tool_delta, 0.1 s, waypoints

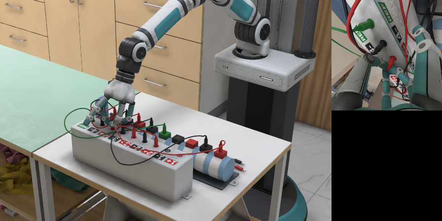R -167 867 1543, -28 90 -33, 83 6 -55, 0, tips 0 -7 133, 90 -29 145, 5 6 134, -6 5 134, -90 -29 145. Base. Camera 1006, 1 46 89, 100 -1 0

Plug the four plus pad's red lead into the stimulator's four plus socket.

R502500498500500500500t500512489i509497496m493491489r509491490l492497495 B500500500
